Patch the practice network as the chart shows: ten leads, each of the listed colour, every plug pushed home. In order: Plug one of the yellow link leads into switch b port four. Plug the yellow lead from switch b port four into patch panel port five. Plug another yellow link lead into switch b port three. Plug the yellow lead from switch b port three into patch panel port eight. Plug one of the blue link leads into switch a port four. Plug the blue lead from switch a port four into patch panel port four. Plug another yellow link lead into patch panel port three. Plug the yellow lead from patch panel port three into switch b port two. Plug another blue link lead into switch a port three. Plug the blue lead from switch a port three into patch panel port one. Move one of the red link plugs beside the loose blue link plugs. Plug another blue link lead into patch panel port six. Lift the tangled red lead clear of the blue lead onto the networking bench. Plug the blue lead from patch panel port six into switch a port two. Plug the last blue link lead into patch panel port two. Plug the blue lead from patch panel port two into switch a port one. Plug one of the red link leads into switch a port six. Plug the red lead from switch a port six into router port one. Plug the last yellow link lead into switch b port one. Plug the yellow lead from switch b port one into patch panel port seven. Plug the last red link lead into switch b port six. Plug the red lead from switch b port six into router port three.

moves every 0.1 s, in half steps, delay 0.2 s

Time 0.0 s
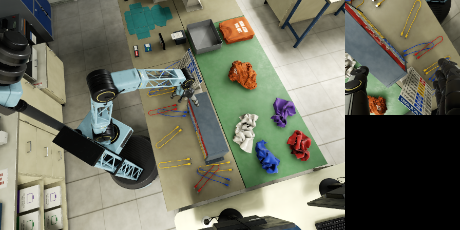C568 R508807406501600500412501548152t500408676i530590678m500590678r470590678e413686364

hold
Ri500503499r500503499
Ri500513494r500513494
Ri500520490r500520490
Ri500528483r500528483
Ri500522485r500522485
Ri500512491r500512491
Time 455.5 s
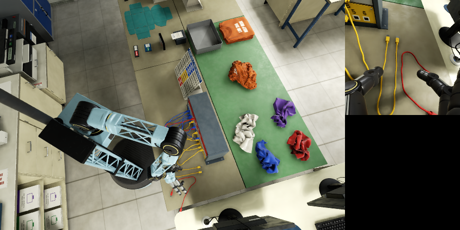C568 R501896286570571497513483402071t500445676i530625657m500540670r470622659e491742318

R564518543t500510488m500490497
R567516539501498497500t500511485m500490500
R565524535t500510487m500495500
R556524529500500500500t500509492m500495500
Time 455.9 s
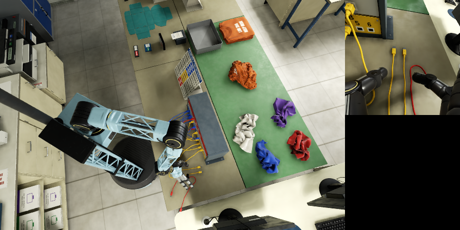C568 R515898295571570498513483402047t500458668i530625657m500528660r470622659e492742326

R548518522t500507497m500496500
R527512514t500506500
R510504506t500506501
Rt500506501
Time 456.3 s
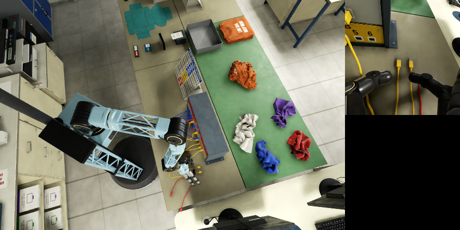C568 R526903301572570499514484402029t500468657i530625657m500521660r470622659e493744329

Rt500505500
Rt500505500
Rt500501499i500499501m500496498r500502498
R506510499500498500500t500502500i500499500m500500499r500503497
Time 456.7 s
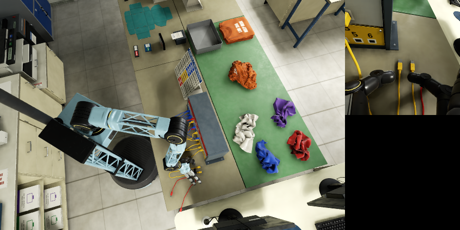C568 R526903301572570498514484402022t500474658i530625657m500520660r470622659e493744330

R517526499503496501500m500501500r500504496
R522538501503496501500i500501499e498536496
R522542501503496501500i500503497e498542501
R519538502i500503497e498536501
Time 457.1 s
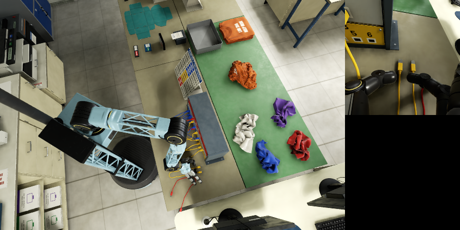C568 R528906301571570500515485402020t500476658i530621661m500520660r470622660e493748329

R512528501i500505496
R505518502i500503497
hold
R502502499i500504496
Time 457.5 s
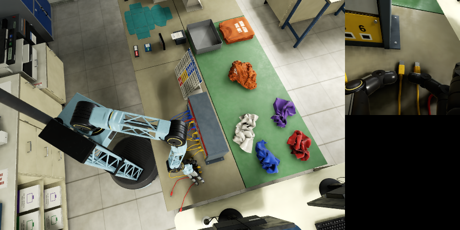C568 R531913301571570502517486402020t500477658i530621660m500520660r470622660e493754329

Ri500503497
hold
Rt500503501i500504496m500497500r500503497
Rt500504500m500495500
hold
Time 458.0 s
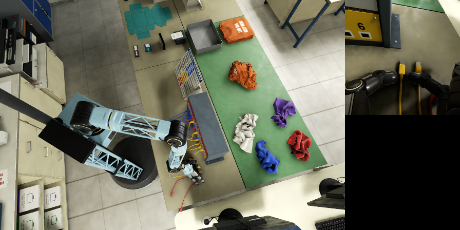C568 R532914301571570502517486402019t500478657i530619662m500520660r470622660e493754328

Rt500504500m500495500
Rm500495500
Rt500503501m500495500
Rt500503500m500495500
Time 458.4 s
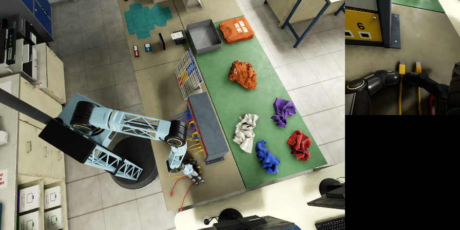C568 R532914301571570502517486402008t500482657i530620662m500514660r470621660e493754329

Rt500502499m500495497r500503497
Rt500508495i500501499m500486491r500500499
Rt500513491i500498502m500477483r500497503
R500502500t500515490i500494504m500475482r500494505
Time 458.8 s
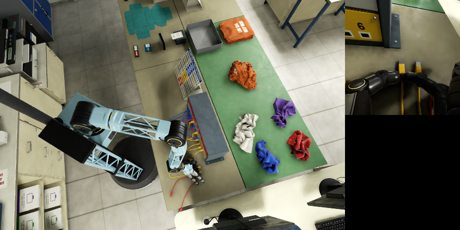C568 R532914301571570502517486402006t500483658i530619662m500513660r470620661e493754329

Rt500517490i500494505m500473482r500493505
Ri500494505r500492506
Ri500492505r500492506
Rt500517489i500495503m500473481r500492506
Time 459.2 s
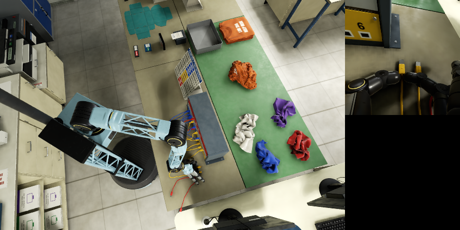C568 R532914301571570501517485403006t500483658i530613667m500512661r470617664e493754329

hold
R497494499
R493476499
R486456498
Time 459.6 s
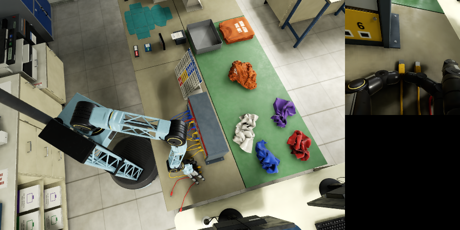C568 R531913301571570501517484403006t500483658i530602674m500512661r470613667e493754329

R474442497t500516490m500475483
R474450497t500513491i500505497m500479486r500498501
R486474498t500515490i500506496m500477484
Rt500517489m500475482
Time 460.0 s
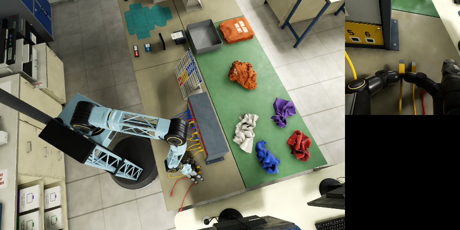C568 R527903300571570501516485403006t500483659i530602674m500512661r470608670e493744328

Rt500514491i500504497m500479486r500497502
Rt500510493i500502498m500484490r500494503
Ri500506496r500510493
Ri500506496
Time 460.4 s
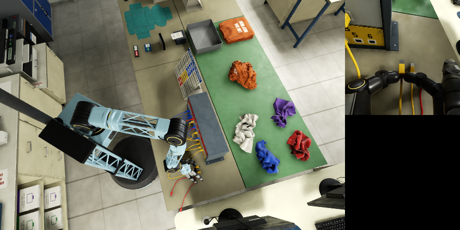C568 R527903300571570502517485403006t500483659i530601674m500512661r470604673e493744328

Rr500514490
Ri500506496r500510492
Rr500510492
Rr500508493
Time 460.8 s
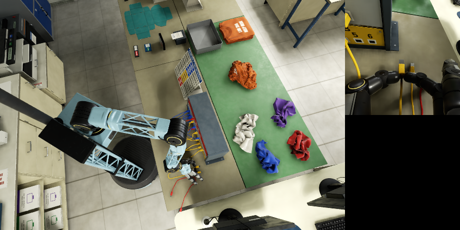C568 R527903300571570502517485402006t500483658i530602674m500512661r470616664e493744328

Ri500506496
hold
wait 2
R480488514500498500500
R459476530501498502500
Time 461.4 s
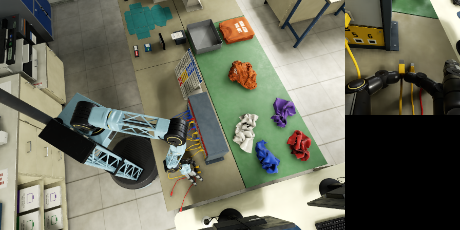C568 R527903300571570502517485402006t500483658i530604673m500512661r470624658e493744328

R446468545504498503500e504470522
R444470555504498503500e505472529
R448478564504498503500e505478535
R455488572502498504500e505486539
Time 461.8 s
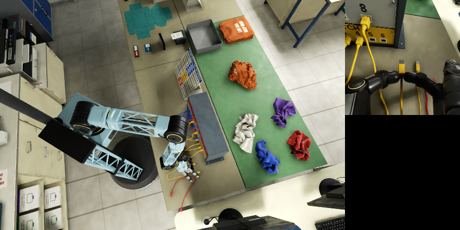C568 R517897308570571504518487403006t500483658i530604673m500512661r470624658e493739332

R462492578502498504500e505492544
R465500581e505502548
R468502582e504510551
R468502582503498501500e503510549
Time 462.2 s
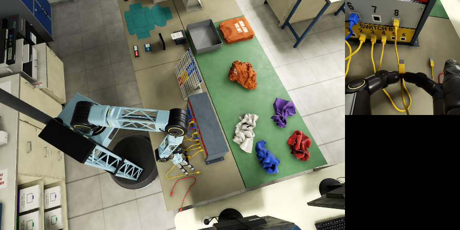C568 R509896324568573505519489403006t500483658i530604673m500512661r470624658e495737341

R468502582
R470504581
R475506583501500502500
R482510584
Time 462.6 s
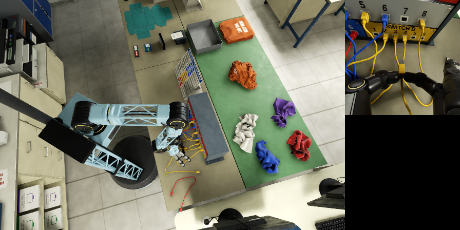C568 R503896339568573506520490403006t500483658i530604673m500512661r470624658e495738349

R496518580501500502500
R510524573
R523522553e497510541
R526516532
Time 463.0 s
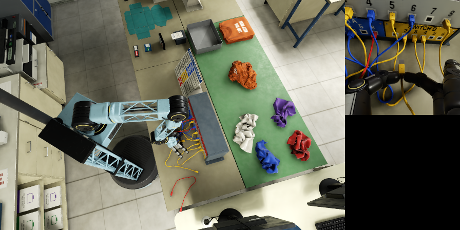C568 R501900357567574507520491403006t500483658i530604673m500512661r470624658e495741361

R520508515
hold
hold
hold
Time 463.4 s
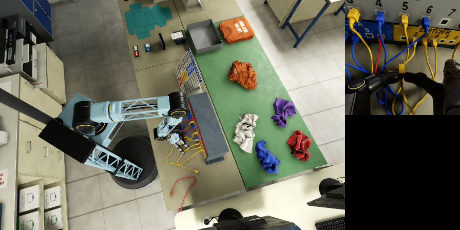C568 R505902361567574507520491403006t500483658i530604673m500512661r470624658e495742365

R510502502
R520504504
R527506505499502498500
R529508506
R531508505
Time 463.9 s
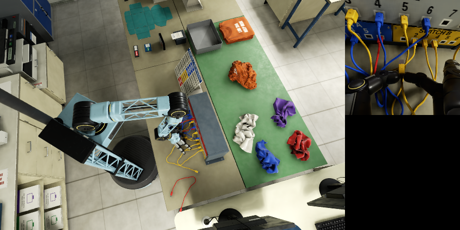C568 R508903362567574507520491403006t500483658i530604673m500512661r470624658e494742365

R533506504
R532504503
R532502503
R532500503
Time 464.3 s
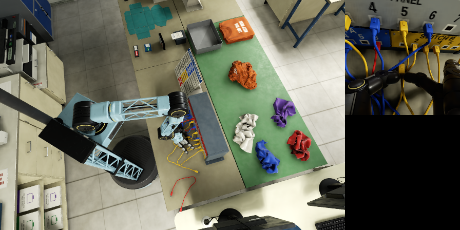C568 R514904363568573506519490402006t500483658i530604673m500512661r470624658e494742366

R530498503
R527498505
R520500504
R512500501
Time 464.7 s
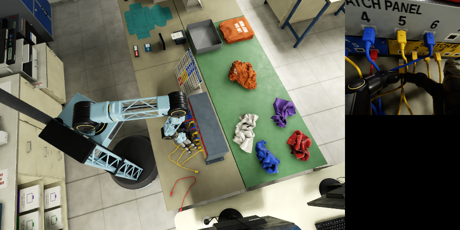C568 R520904363568573506519490402006t500483658i530604673m500512661r470624658e494740365

hold
hold
R500500500
hold
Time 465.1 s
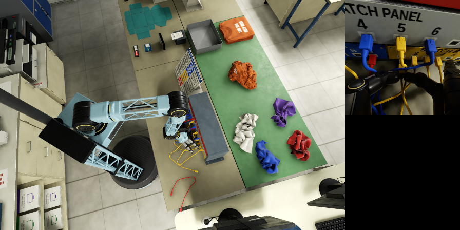C568 R522904364568573506519490402006t500483658i530604673m500512661r470624658e494740365

R505500502
R510500502
R512500503
R510500502
R510498502
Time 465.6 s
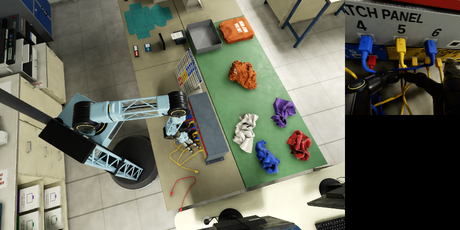C568 R524904364568573506519490402006t500483658i530604673m500512661r470624658e494740366

R511498504
R508500503
hold
R504500500
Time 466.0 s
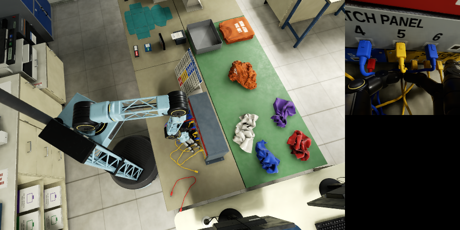C568 R525904364568573506520490402006t500483658i530604673m500512661r470624658e494739366

hold
hold
R510500502
R515502504499500498500
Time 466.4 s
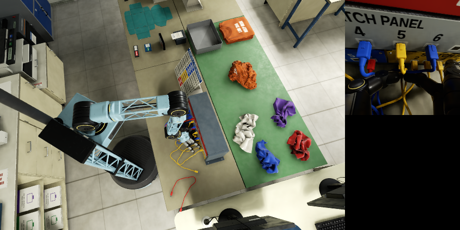C568 R525904364568573506520490402006t500483658i530604673m500512661r470624658e494739366

R520504506
R523504507501500497500
R523504507
R525504506i500506496r500504496
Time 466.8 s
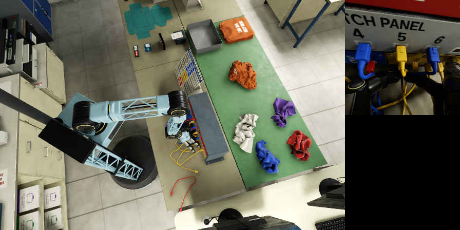C568 R527904365568573506520490402006t500483657i530604673m500513660r470624658e494740366

R523504507499500498500
Ri500506496
Ri500506496
Ri500506496
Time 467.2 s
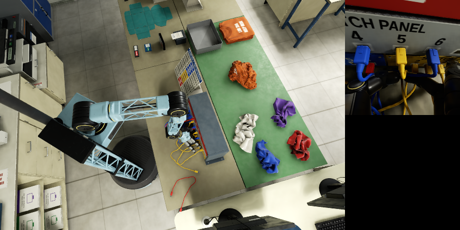C568 R528905365569572506519490402007t500483657i530607671m500513659r470624657e494741366

R515502504t500500501i500517486m500503501r500501499
R504502500t500496501i500519483m500508501
R497500499500500500500t500493501i500513489m500511501
R493502499t500492501i500506495m500511501
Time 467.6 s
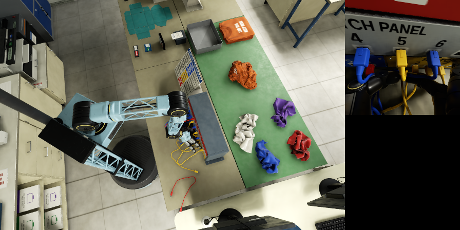C568 R528904365569572506519490402008t500482657i530620661m500514659r470624658e494741366

R493502499t500493501m500509501
R480500496i500499501
R462496489m500504502
R435488480m500502502
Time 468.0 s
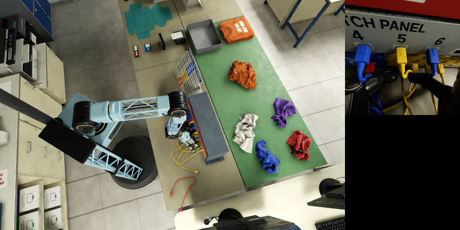C568 R526904365569572506519490402024t500476657i530625657m500524659r470624658e494741365

R420476471m500497501
R417462455500502500500t500501501m500495500e501484484
R427454439500506500500t500502500m500495499
R454460418500510500500t500503500
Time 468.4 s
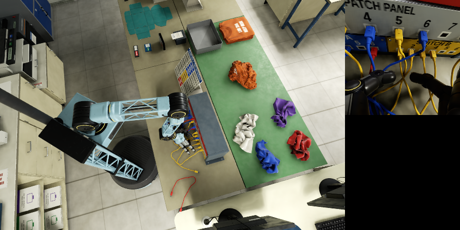C568 R512900359569572506519490402026t500474658i530625657m500523661r470623658e495739363

R483474398499516498500
R500482387497518499500
R504486387497520499500
R510490389497522499500e496492440
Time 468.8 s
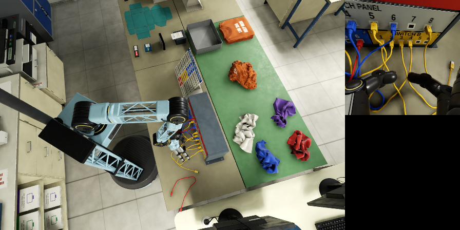C568 R506894339569572499509489401021t500477658i530625657m500521660r470623658e495735351

R519500389496526497500e497500451
R529512393496532497500
R536524399495536498500
R540530406496536500500
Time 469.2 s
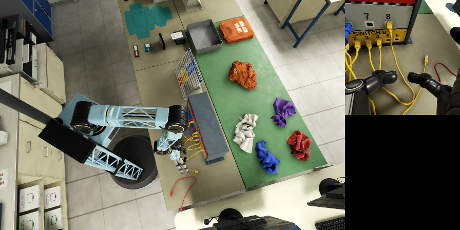C568 R510894316569571485491488401020t500477658i530625657m500521660r470623658e494735339

R542534416496532500500
R536536436497522499500
R530536460
R517522481
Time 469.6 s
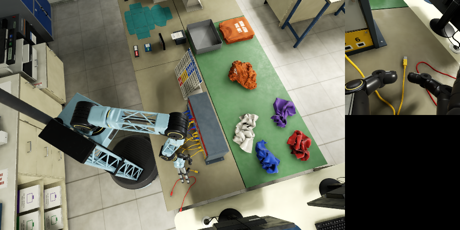C568 R517899300565570470472486405020t500477658i530625657m500521660r470623658e494738334

hold
hold
hold
R500500500
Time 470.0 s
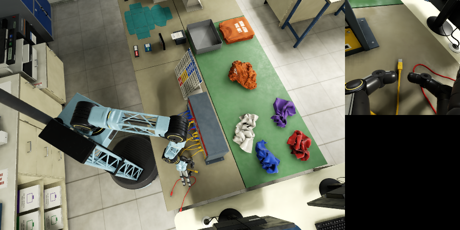C568 R520903296564570469470486406020t500477658i530625657m500521660r470623658e493742331

hold
R505508497
R518524491500498500500
R525536488
R525542488500496500500
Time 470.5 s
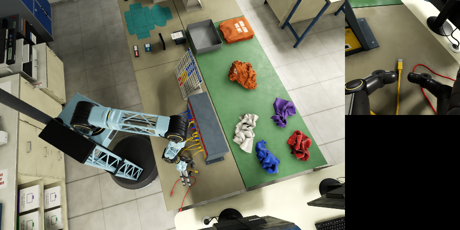C568 R520904296564570469470485406020t500477658i530625657m500521660r470623658e493742331

R517538494
R509530496
R502520499
hold
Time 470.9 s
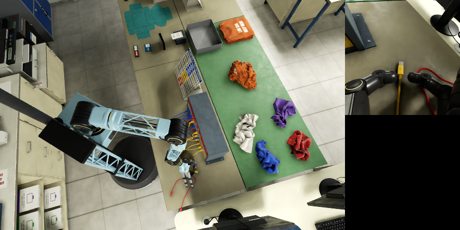C568 R526912294565570470472485405020t500477658i530625657m500521660r470623658e493751329

hold
hold
R500502500t500501500m500496500r500501499
Rt500503500m500495500
Rm500495500
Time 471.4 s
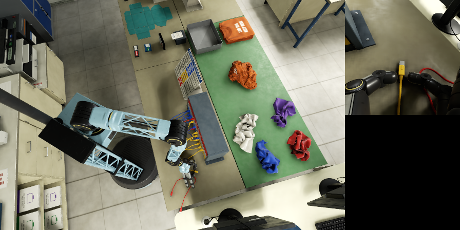C568 R526914294565570470472486405018t500478657i530625657m500520660r470623658e493752329

Rt500503501m500495500
Rt500503501m500495500r500502498
Rt500503501m500495500
Rt500499500m500499500
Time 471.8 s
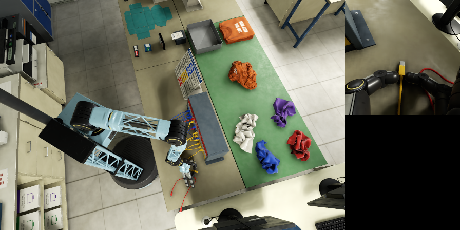C568 R526914294565570470472486405009t500481658i530625657m500514661r470622659e493752329

R497498499t500502498i500499501m500495497r500501499
R494484501i500497502r500500499
R488464503t500504498i500497503m500494497r500499500e503468512
R479446508i500497503r500499500
R473442508i500493505r500500499
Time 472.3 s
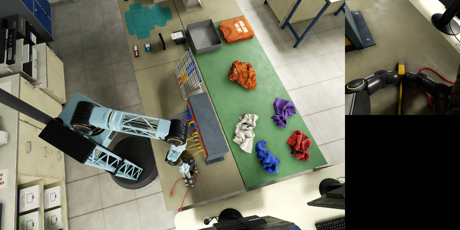C568 R525911294565570470472485405007t500482657i530622659m500512660r470618663e493749330

R478462506t500505498i500495504m500494497r500501499
Ri500497503m500493497r500502499
Rt500506497m500492496
Ri500501499m500491496r500502499
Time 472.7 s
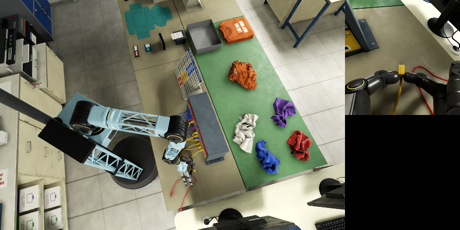C568 R521903295565570470472486405006t500482658i530614666m500512660r470613667e493742331

Rt500507497i500498501m500490495r500498501
Ri500508493r500506495
Rt500507496i500511491r500506495
Ri500511491r500506495
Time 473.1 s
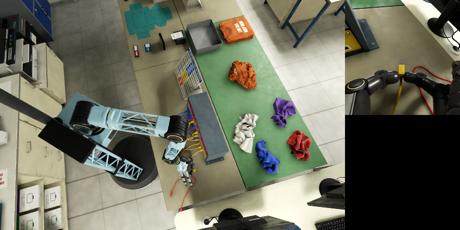C568 R521903295565570470472485405006t500482658i530615665m500512660r470612667e493741331

Rr500506495
hold
hold
Rr500505495
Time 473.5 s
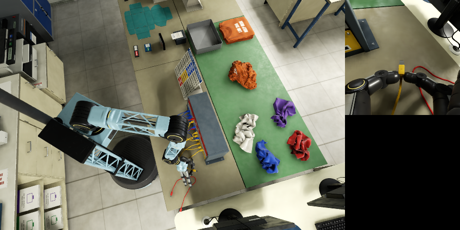C568 R521903295565570470472485405006t500482658i530626656m500512660r470619662e493742331

hold
hold
hold
R491480513503492501500
